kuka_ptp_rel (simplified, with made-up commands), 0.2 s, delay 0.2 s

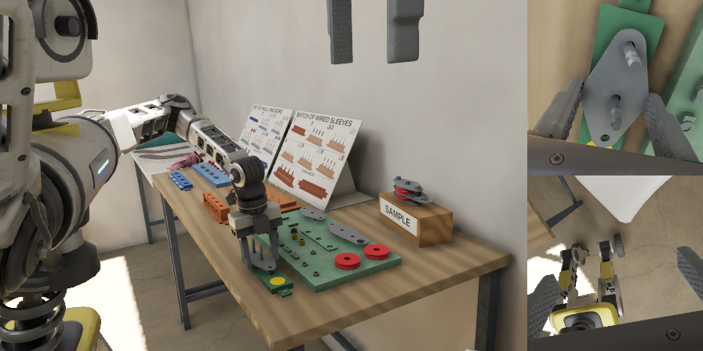R joints -22 147 49 78 -40 107 -148, 398 -243 1310, 0 0 -100, 0 -100 0, 110. L joints 99 64 -124 122 -103 63 -16, 358 259 871, 6 -3 -100, 97 23 5, 58. Torso joints 432. Base. Camera 244 -584 1308, 15 95 -27, 98 -18 -9

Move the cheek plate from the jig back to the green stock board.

L: PTP_REL {A1 1.54, A2 0.72, A3 0.89, A4 1.22, A5 1.03, A6 1.91, A7 -0.16}
L: GRIP(47.8)
